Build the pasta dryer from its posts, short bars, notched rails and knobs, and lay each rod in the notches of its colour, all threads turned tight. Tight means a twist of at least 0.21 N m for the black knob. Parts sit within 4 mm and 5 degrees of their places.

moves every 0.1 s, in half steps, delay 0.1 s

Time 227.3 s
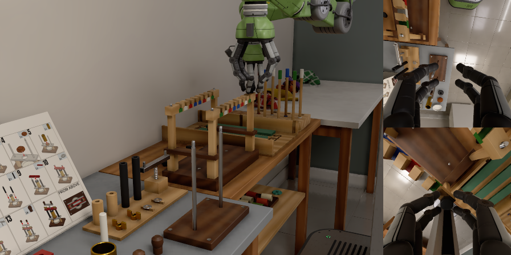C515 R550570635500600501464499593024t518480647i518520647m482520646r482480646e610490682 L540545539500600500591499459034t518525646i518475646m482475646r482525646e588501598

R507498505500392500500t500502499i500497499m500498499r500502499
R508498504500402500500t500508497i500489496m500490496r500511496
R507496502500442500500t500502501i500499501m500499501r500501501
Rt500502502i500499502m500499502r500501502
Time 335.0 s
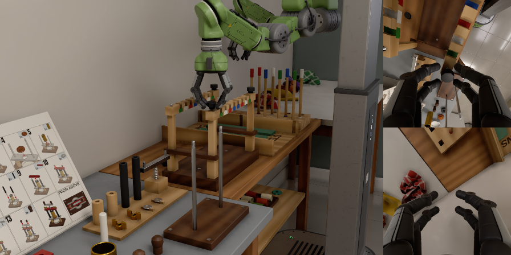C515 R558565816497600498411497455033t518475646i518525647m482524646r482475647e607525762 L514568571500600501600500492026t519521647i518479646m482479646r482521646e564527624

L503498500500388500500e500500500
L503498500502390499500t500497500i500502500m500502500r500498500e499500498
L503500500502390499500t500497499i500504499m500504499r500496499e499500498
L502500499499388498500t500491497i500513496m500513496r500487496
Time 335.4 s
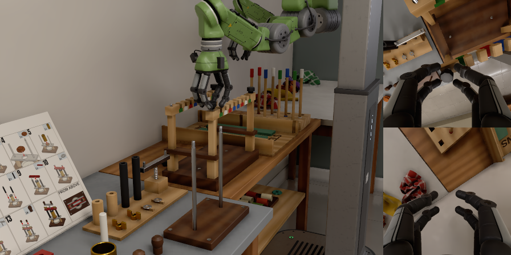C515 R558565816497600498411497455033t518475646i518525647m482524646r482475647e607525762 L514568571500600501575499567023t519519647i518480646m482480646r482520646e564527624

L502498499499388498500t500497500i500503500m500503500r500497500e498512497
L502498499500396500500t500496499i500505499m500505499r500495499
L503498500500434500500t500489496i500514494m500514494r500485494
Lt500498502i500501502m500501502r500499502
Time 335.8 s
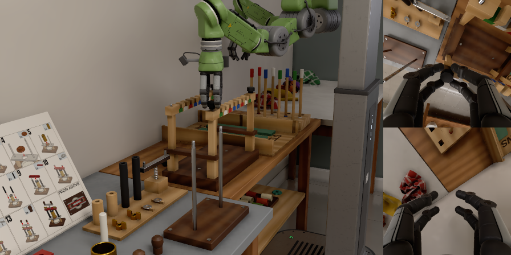C515 R558565816497600498411497455033t518475646i518525647m482524646r482475647e607525762 L514569571500600501508499600010t519513645i518488645m482488645r482512645e564529624

L501498502500500500500t500500503i500499503m500498503r500501503
L503500500500514500500t500506502i500498503m500498503r500502503
L503500500501550502500t500492496i500512495m500512495r500488495
L503500500501588502500t500481491i500525487m500525487r500475487
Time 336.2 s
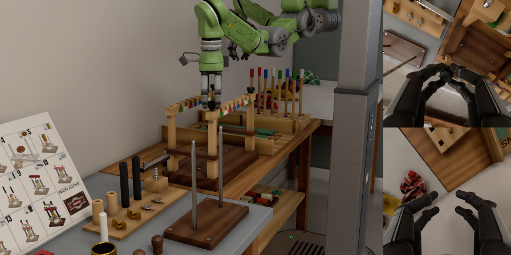C515 R558565816497600498411497455033t518475647i518525647m482524646r482475647e607525762 L514568571500600501511499599007t519512646i518490646m482490646r482510646e563530624

L503498500500606503500t500480490i500526485m500526485r500474484
L503498500498610501500t500486493i500520489m500520489r500478488
L502498499498610501500t499489495i500517492m500516492r500482491
L503500500501610502500t499492497i500514494m500513494r500485493
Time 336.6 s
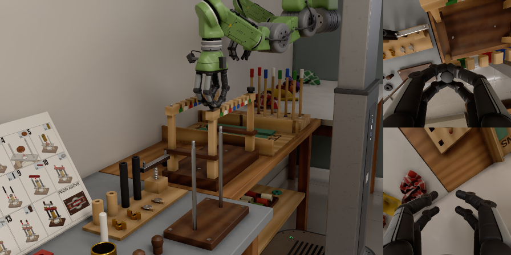C515 R558565816497600498411497455033t518475647i518525647m482524646r482475647e607525762 L514568571500600501577499564000t519506644i518495644m482495644r482506645e564527625

L503500500501610502500t499503502i500498502m500498502r500500501
L502500499500610500500t499499500i500505499m500504499r500494498e501490502
L502500499498610501500t499496498i500508497m500507497r500491496e500500500
L503502500500610500500t500497499i500506498m500505498r500493497e500504500
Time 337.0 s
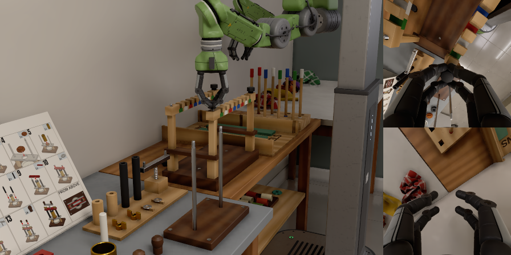C515 R558565816497600498411497455033t518475646i518525647m482524646r482475647e607525762 L514568571500600501599500489000t519507645i518494645m482494645r482507646e565523625

L503502500500608500500t500498499i500503498m500503499r500496498
Re500498500 L503502500501610502500t500499500i500502499m500501500r500497499e500502500
L503502500501610502500t499500500i500501500m500500501r500498499
L502502499498610501500t499501500i500500501m500499500r500499499
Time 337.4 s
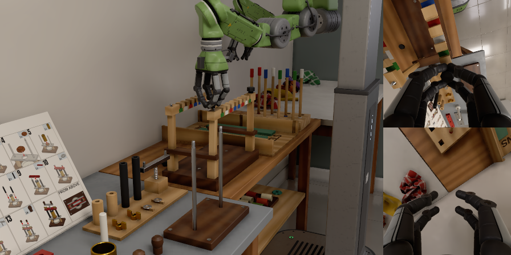C515 R558565816497600498411496455033t518475646i518525647m482524646r482475647e607525762 L514568571500600501561501421000t519507645i518493645m482494645r482507646e565523625

L502502499498610501500m500499500r500499500
L503502500500610500500t500501501r500499500
L503502500501610502500i500499500m500499501r500500501
L502502499501610502500
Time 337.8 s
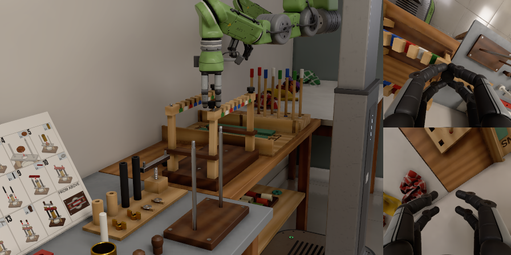C515 R558565816497600498411497455033t518475647i518525647m482524646r482475647e607525762 L514568571500600501486501401000t519508646i518493646m482493645r482508646e565520626

L502502499500610503500m500499501
L502500499498610501500t499501500
L504500499498610501500m500499500
L503502500500610500500r500500499
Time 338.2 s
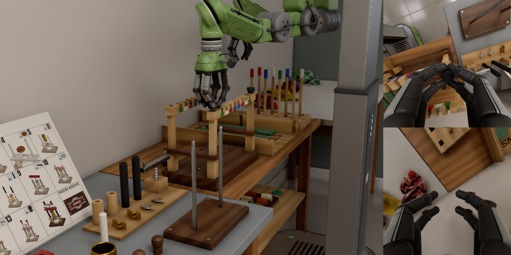C515 R558565816497600498411497455033t518475646i518525647m482524646r482475647e607525761 L514568571500600501419501442000t519508646i518492646m482493646r482508647e565519626

L503502500501610502500
L502500499501610502500
L502500499500610503500
L502500499500610503500
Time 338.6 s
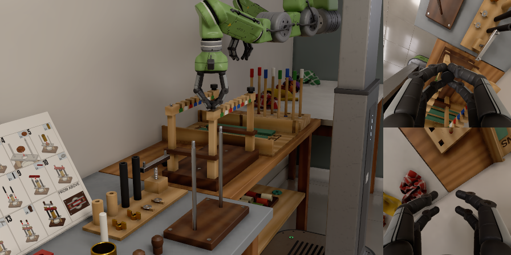C515 R558565816497600498411497455033t518475647i518525647m482524646r482475647e607525762 L514568571500600502402500518000t519508646i518492646m482492646r482508646e565519626

L503500500498610501500
L503500500498602501500
L502500499500566500500r500499500
hold
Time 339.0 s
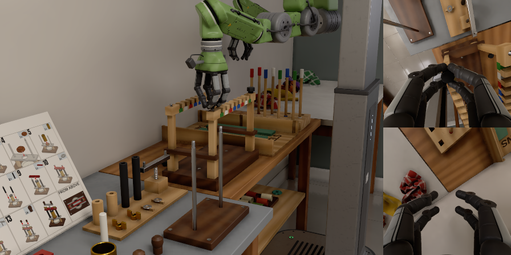C515 R558565816497600498411497455033t518475646i518525647m482524646r482475647e607525761 L514569571500600501440499580000t519508646i518492646m482492646r482509646e566519626

L502500499
hold
hold
Lt500503500i500497500m500497500r500503500e500508500
Lt500508501i500492501m500492501r500508501
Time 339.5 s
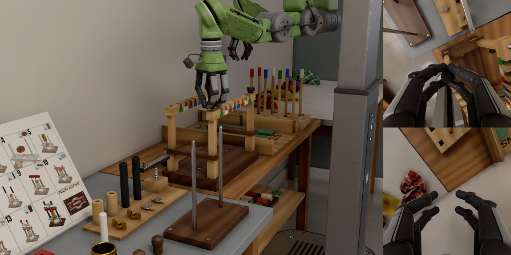C515 R558565816497600498411497455033t518475647i518525647m482524646r482475647e607525761 L514569571500600501444499583000t519508646i518492646m482492646r482508646e565519626

L502500499500494500500t500511501i500488501m500488501r500511501
L502498499500482500500t499510501r500511501
L503500500500448500500t499507500i500494500r500509500
L503500500500414500500t499505500r500506500
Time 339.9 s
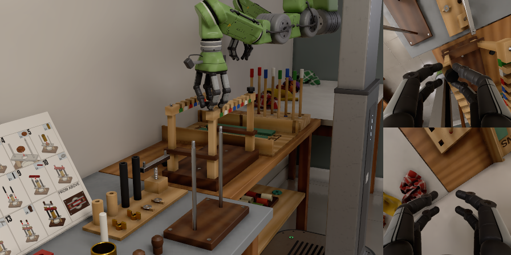C515 R558565816497600498411497455033t518475646i518525647m482524646r482475647e607525762 L514569571501600501439500579021t519519647i518482647m482482647r482517647e565520626

L503498500500398500500r500504500
L503498500500396500500
L502498499500394500500t500500499i500501499m500501499r500500499
L502500499502394499500t500495498i500507498m500507498r500493498
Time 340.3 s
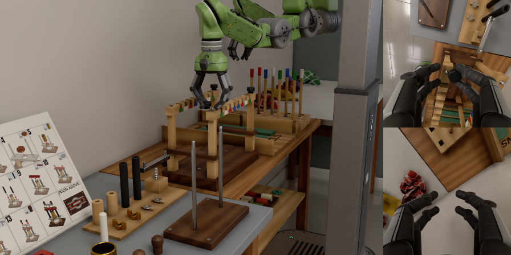C515 R558565816497600498411497455033t518475646i518525647m482524646r482475647e607525762 L514569571500600501403500523028t518523647i518480647m482480647r482523647e565524625

L503500500502394499500t500491497i500512496m500512496r500487496
L503498500499396498500t500487496i500516494m500516494r500482494e500506500
L503498500499394498500t500490497
L503500500502394499500t500496499i500502499m500502499r500495499e499500498
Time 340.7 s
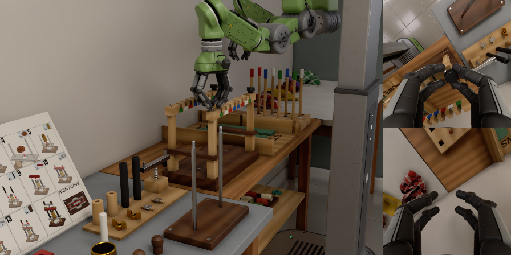C515 R558565816497600498411497455033t518475647i518525647m482524646r482475647e607525762 L514569571500600501414500449008t519515644i518491643m482491643r482512643e564527625

L503500500502394499500t500501501i500496502m500495502r500503502e499498498
L503498500500394500500t500503502i500494503m500493503r500505503e499498498
L503500500499394498500t500504502i500494503m500493503r500506503e500502500
L503498500500394500500t500504502i500494502m500494502r500506502e499500498
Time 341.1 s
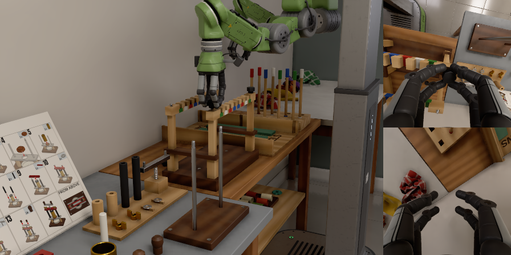C515 R558565816497600498411497455033t518475646i518525647m482524646r482475647e607525761 L514569571500600501475501403008t519513644i518490643m482490643r482510643e564528624

L500498500500396500500t499503501i500495501m500495501r500505501e498500497
L502500499502396499500t499502501m500496501r500504501e499500498
L503500500502394499500t500502500i500497501m500497501e499500498
L503498500500392500500r500502501e500500500
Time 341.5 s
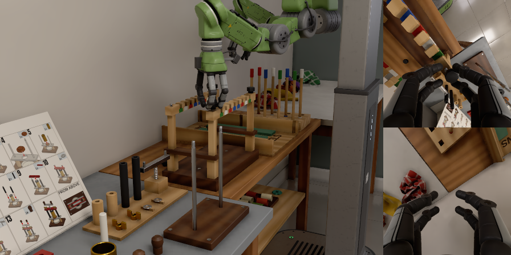C515 R558565816497600498411497455033t518475647i518525647m482524646r482475647e607525761 L514569571500600501549501413018t519518646i518484645m482484645r482516645e564528624

L503498500499394498500t500501500e499500498
L503498500502396499500t499497500i500503500m500503500r500498500e499500498
L503500500502394499500t499493499i500509498m500508498r500492498e499498498
L503500500500394500500t500489496i500517494m500517494r500485494e500498500
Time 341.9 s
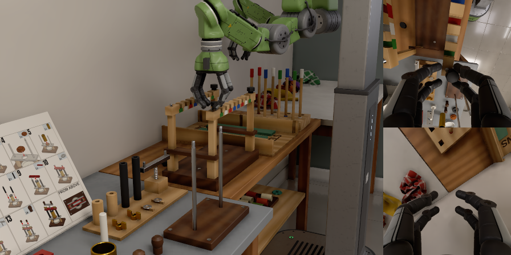C515 R558565816497600498411497455033t518475646i518525647m482524646r482475647e607525761 L514569571500600501596500472020t519518646i518482646m482483646r482517646e564528624

L503498500499394498500t500484493i500524489m500524489r500478490e500500500
L503498500500402500500t500484492i500524487m500525487r500478488e500500500
L502498499500436500500t500481490i500527484m500527484r500473484
Lt499481490i500526483m500527483r500472483
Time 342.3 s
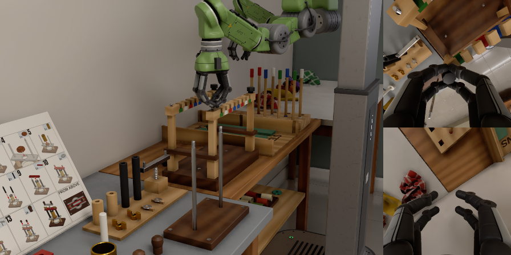C515 R558565816497600498411497455033t518475647i518525647m482524646r482475647e607525761 L514569571500600501589499545000t519508643i518496642m482496642r482507643e564528624

L503500500500500500500i500526483m500527483r500471483
L501500502500514500500t499481489i500527482r500471482
L503498500500552500500t499506504i500493505m500493505r500505504
L503498500501590502500t499503504i500494505r500503504
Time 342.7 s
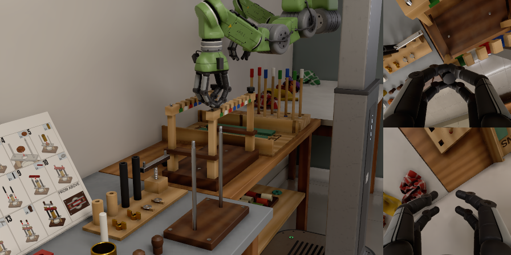C515 R558565816497600498411497455033t518475646i518525647m482524646r482475647e607525761 L514569571500600501586499551000t519507643i518497642m482497642r482507643e564528624

L503498500500610503500t499503502i500497502m500498502r500501501
L503500500500614503500t499489495i500515493m500515492r500483492
L502500499498614501500t499482490i500526485m500526485r500473485e500494500
L502498499498612501500t499487494i500519490m500518490r500480490e499502498
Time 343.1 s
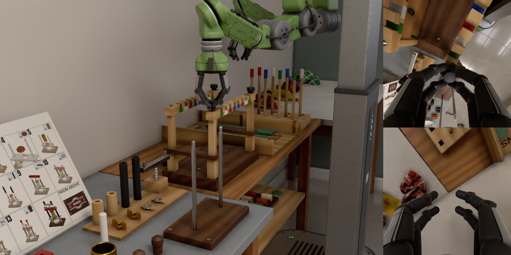C515 R558565816497600498411497455033t518475646i518525647m482524646r482475647e607525761 L514569571500600501598500481000t519508645i518494645m482495645r482508645e565524625

L503498500500614500500t499491496i500514493m500514493r500484493e499502498
L503498500500614500500t499493497i500511495m500511495r500488495e499498498
L503500500501614502500t499494498i500509496m500509496r500490496e500500500
L503500500501614502500t499495498i500507497m500507497r500491496e500502500
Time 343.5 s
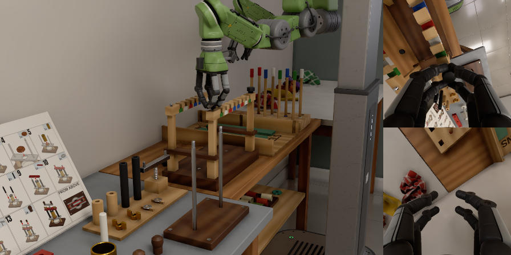C515 R558565816497600498411497455033t518475646i518525647m482524646r482475647e607525762 L514569571500600501552501415000t519508645i518496644m482495645r482507645e565524625

L502500499500614503500t499496499i500505498m500505498r500493498e500502500
L502498499500614503500t499498499i500503499m500503499r500495498e500498500
L503498500498614501500t499499499i500501499m500502499r500497499e500498500
L503500500498616501500t499499500i500501500m500501500e500502500
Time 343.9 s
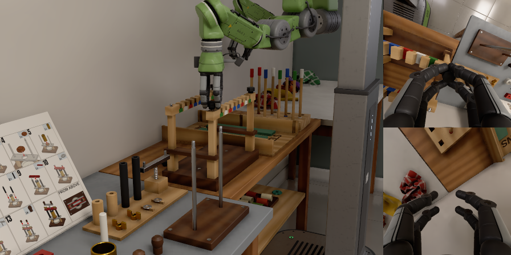C515 R558565816497600498411497455033t518475647i518525647m482524646r482475647e607525762 L514569571500600501473501404000t519508646i518495645m482495645r482507646e565524625

L503500500498614501500t499500500i500499500m500499500r500499500e500502500
L503498500501612502500e499500498
L503500500501614502500r500499500e499500498
L502500499498614501500t499501500i500499500e500500500
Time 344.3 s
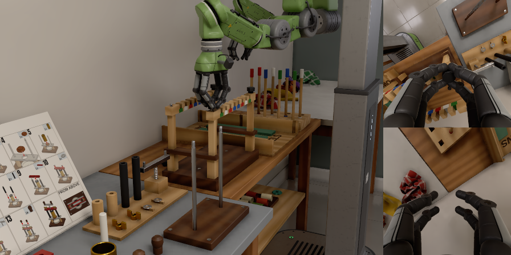C515 R558565816497600498411497455033t518475646i518525647m482524646r482475647e607525762 L514569571500600501410501456000t519508646i518494645m482493646r482508646e565524625

L503500500498614501500i500499501m500500501r500499500e500502500
L503500500501614502500m500501500e500500500
L503500500501614502500t499499500i500501500m500502499r500498499e500500500
L502500499500608503500
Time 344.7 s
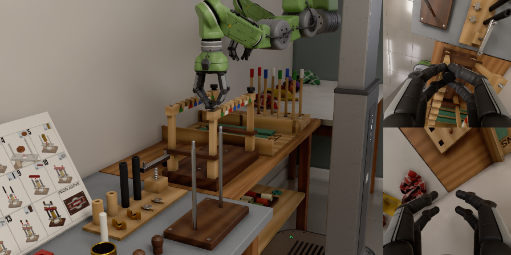C515 R558565816497600498411497455033t518475647i518525647m482524646r482475647e607525762 L514569571500600501407500536000t519509646i518493646m482493646r482508646e565524625

L502500499498568501500m500501499
L503500500500526500500t499500500i500501500r500499500
Lt499501500i500500499m500499500
Li500499500r500500501
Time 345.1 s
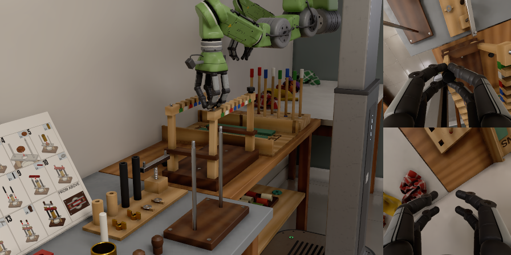C515 R558565816497600498411497455033t518475646i518525647m482524646r482475647e607525762 L514569571500600501437499578000t519508646i518493646m482493646r482508646e565523625

Lr500501500
Lt499503501i500497501m500497501r500503500
L502500499500498500500t499508501i500491501m500491501r500509500
L502500499500492500500t499511501i500488501m500488501r500512501
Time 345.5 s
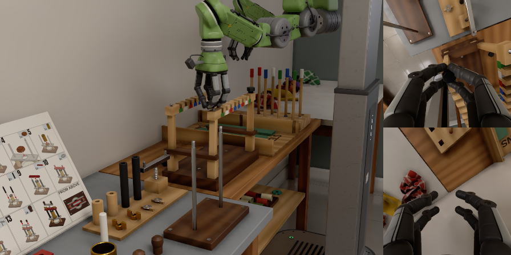C515 R558565816497600498411497455033t518475646i518525647m482524646r482475647e607525762 L514569571500600501437499578002t519509646i518492646m482492646r482508646e565523625

L503500500500480500500t499510500r500511501
L503498500500446500500t499507500r500509501
L503498500500410500500r500507501
L502498499499390498500i500499500r500506501
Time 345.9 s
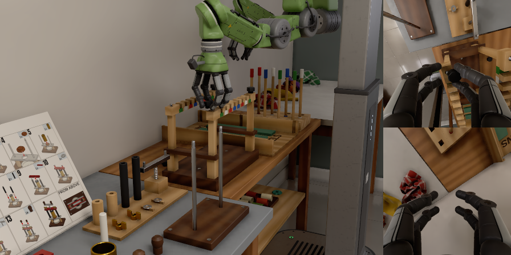C515 R558565816497600498411497455033t518475646i518525647m482524646r482475647e607525762 L514569571500600501423499564025t519521646i518481647m482481647r482519646e565524625

L502500499499386498500
L502498499500386500500i500501499m500501499r500500499e498510497
L503500500502386499500t499495499i500506498m500506498r500492498e499502498
L503498500502388499500t499492497i500511496m500511496r500486496e500498500
